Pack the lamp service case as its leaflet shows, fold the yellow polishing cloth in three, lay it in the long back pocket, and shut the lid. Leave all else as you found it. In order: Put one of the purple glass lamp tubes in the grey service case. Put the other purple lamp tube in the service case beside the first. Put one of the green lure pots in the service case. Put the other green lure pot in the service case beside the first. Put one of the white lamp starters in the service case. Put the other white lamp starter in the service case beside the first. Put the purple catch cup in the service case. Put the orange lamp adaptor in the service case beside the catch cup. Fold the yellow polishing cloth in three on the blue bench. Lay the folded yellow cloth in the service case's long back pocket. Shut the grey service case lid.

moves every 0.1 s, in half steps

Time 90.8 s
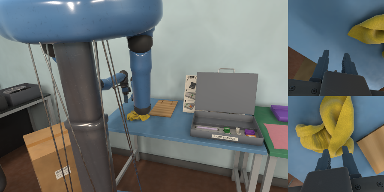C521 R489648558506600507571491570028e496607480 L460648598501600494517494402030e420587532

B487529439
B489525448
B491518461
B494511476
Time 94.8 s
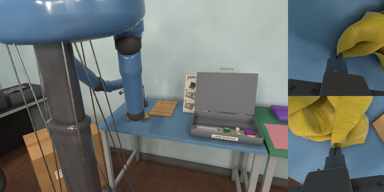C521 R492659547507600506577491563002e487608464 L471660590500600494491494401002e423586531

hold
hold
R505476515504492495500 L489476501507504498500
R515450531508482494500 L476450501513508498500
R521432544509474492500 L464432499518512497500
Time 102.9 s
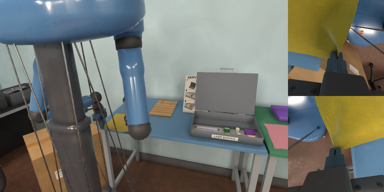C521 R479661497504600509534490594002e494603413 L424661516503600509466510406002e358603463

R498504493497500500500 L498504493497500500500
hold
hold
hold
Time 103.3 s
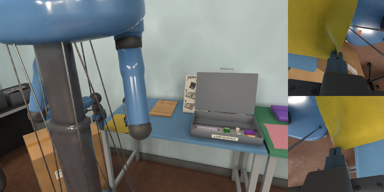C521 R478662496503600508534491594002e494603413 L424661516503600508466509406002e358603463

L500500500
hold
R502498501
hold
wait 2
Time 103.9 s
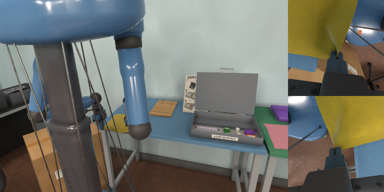C521 R479661496503600508534491594002e494603413 L424662516503600508466509406002e358603463

R503478515492498504500 L504478514492498504500
R508458533485494505500 L508456528485494505500
R514454549485494505500 L512454544485494505500
R516462561486496504500 L516462555486496504500
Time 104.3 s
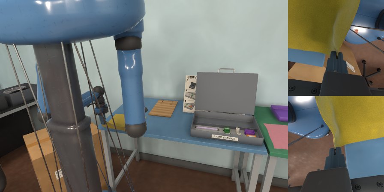C521 R481653504500600499531501595002e489606423 L426653523500600499469499405002e367606467

R520474569 L518474562492496504500
R522486573497498500500 L517486567
R520498572 L517498567
R519508571 L518508562500500500500
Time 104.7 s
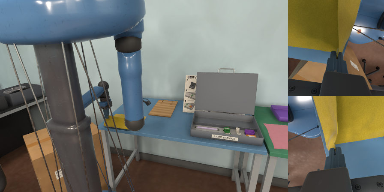C521 R485651520499600496529504596002e486609442 L430651538499600496471496404002e380609478

R516516561496500502500 L514516554496500502500
R514522549490500502500 L511522543490500502500
R510530540486500504500 L510530535487500502500
R508536533482500506500 L508536528486500504500
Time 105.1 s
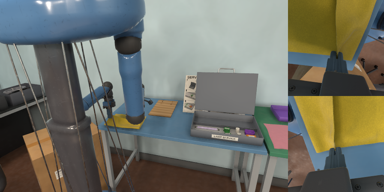C521 R488657531497599487529513595002e487609457 L432657547497599488471488405002e388609487

R508534525482500506500 L506536524483500504500
R506528518486500504523 L504530520486500504523
R504516511492500501500 L502516510493500502500
R500504503497500500500 L500504500497500500500
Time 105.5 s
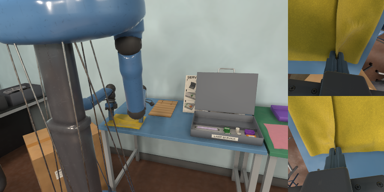C521 R489662535494597478529523593002e488607467 L433663550495598480471479407012e392609495

hold
hold
hold
R500498503 L502496504
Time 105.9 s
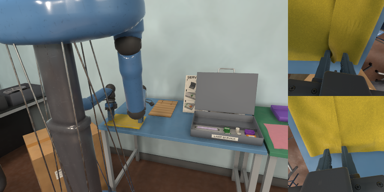C521 R489662534494597478529522593025e488607467 L433662550495598480471479407025e392608495

R502478513 L505478512
R506458526 L508458525
R511460549507500498500 L512462547506500500500
R513474568511500496500 L519474571510500498500
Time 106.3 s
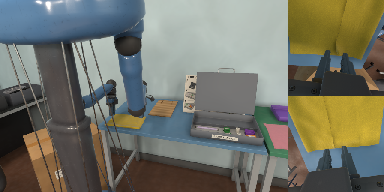C521 R491655542495598482529519594025e488606473 L435655558495598483471482406025e395607500

R514486585514500496500 L524486586514500496500
R514492591517500496500 L526492593517500496500
R512496576517500496500 L520496578514500496500
R508498552513500498500 L514496554510500498500
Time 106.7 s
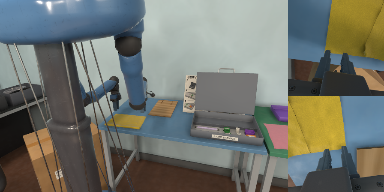C521 R494654560498600492529508595025e489602484 L440654576498600492471492405025e401604511

R505498525 L506498526
R502496507 L502498507503500500500
R500498500501500498500
hold
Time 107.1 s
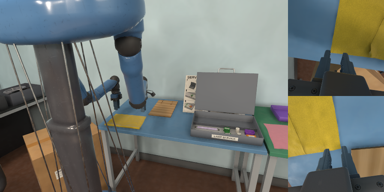C521 R494653562499600494529506595025e489601486 L441653578498600494471494405025e402603513

hold
hold
R500524500 L503524500
R497548500 L503548500
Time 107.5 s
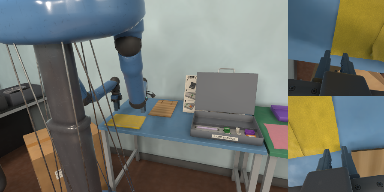C521 R494657562499600494529506595025e489601486 L441657578498600494471494405025e402603513

R497548500 L503548500
R499538502 L503538503
R500530500 L502530501
R500524500 L500522500
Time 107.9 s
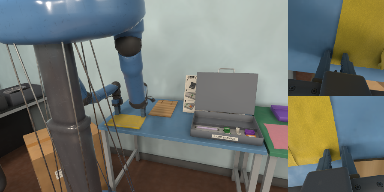C521 R494665563499600494529506595025e489601486 L442666579498600494471493405025e402603513

R500512500 L500512500
hold
R500506500
R500506500499500502475 L500506500500500500475
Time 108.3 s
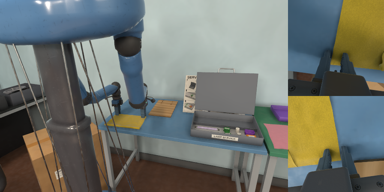C521 R494666563499600495529505595024e489600486 L442666579498600495471495405024e402603513

hold
hold
L500506500497500500500
hold
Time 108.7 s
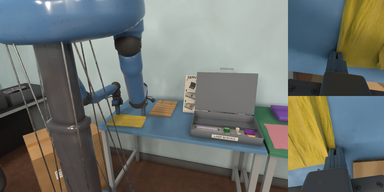C521 R494665563498600495529505595003e489600487 L442666579499600494471494405002e402603513

hold
R503508497 L498504499
R501496498 L501490498
R500482500 L503476500
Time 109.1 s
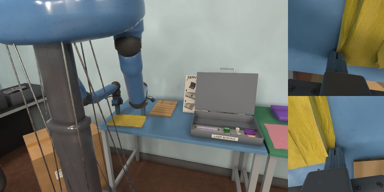C521 R493664563498600494529506595002e489601487 L442664579499600494471494405001e402603513

R498482499 L503478500
hold
hold
hold
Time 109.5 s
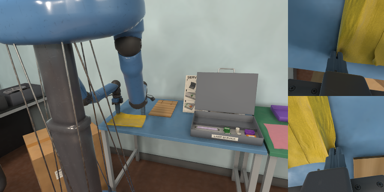C521 R493662563498600494529506595002e489601486 L442662578498600494471494405001e402603513

hold
R499486492508498496500 L498486490510498498500
R496470480519496493500 L496470480520496496500
R490462468528494492500 L493462465528494492500
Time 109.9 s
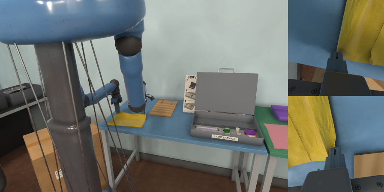C521 R493658560501600504527496596002e488603480 L442658576501600504473504404001e400605507

R490462460533494492500 L489462454532494490500
R491470455536496491500 L487470447533496492500
R489480454536498491500 L488480446536498491500
R489490454535498490500 L487490444536498491500
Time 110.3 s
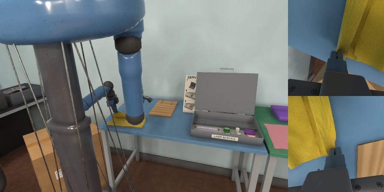C521 R490652550508595530523469592002e486609456 L439652564507595530477531408001e388609487

R488496453535498490500 L485496440536498491500
R487500450536500491500 L485500437536500491500
R486502449535500493500 L483504436535500490500
R488506453532500493500 L485506443531502492500
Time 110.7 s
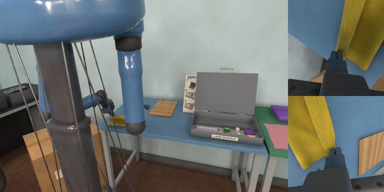C521 R487652539513583554520444581002e488608431 L435652550513583554480556419001e368607469

R491512458529500493500 L487512450526502494500
R493522462524500494500 L489522457524500494500
R493528465521500494500 L493528462522500495500
R492528469520500496500 L493528468520500496500
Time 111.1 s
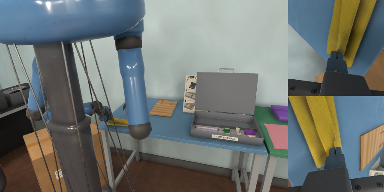C521 R486657531517571568517430569002e494603415 L433657541516571568482570431001e353602468

R492526472515498497516 L494526474515500495516
R496516483510498498500 L496516483508500496500
hold
hold
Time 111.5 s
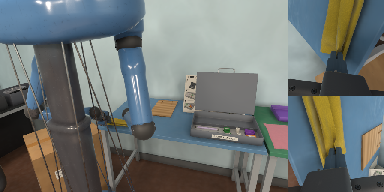C521 R485660528517567572516426565010e498601411 L433660538518567572484574435006e348601472

hold
hold
R498498496 L498498496
R495488478499502502500 L494488479500498500500
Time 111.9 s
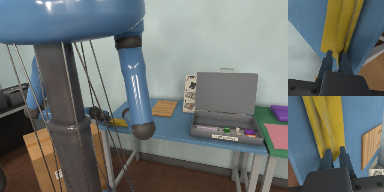C521 R485659527518567572516426565018e498601411 L432660537517567572484574435017e348601472

R491478461497504503512 L490478463498496499512
R495478469496514507500 L491480471491488495500
R503486487493524515500 L492486491487476491500
R507490501490528518500 L495492506482470490500
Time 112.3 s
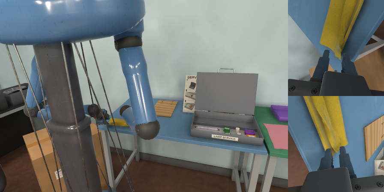C521 R484656521521572567531431565022e502600409 L430656532512571569496570428029e346600475

R509494508489530517500 L495494512481470489500
R508496509489530517500 L497494513482470490500
R506496508489530519500 L497496513482470490500
R508496509489530519500 L498496514483470489500
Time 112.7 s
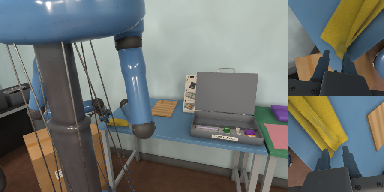C521 R486655523524580555555442561030e498603414 L430655535503580560519558421029e353603471

R508496509489530517500 L497496513483470489500
R506496508489530517500 L498496512481470489500
R506496508490530518500 L498496512481470489500
R506496508489530519500 L498496512482470490500
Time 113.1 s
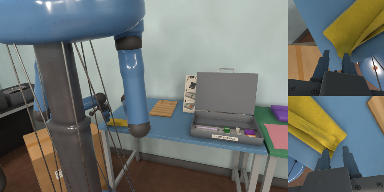C521 R488654525524588542575456550030e493606422 L429654538498588548543544421029e360605470

R506496508487530518500 L498496512482470490500
R505496507489530517500 L499496510482470490500
R505496507490528518500 L501496511482470490500
R504496508490528518500 L501496511483472489500
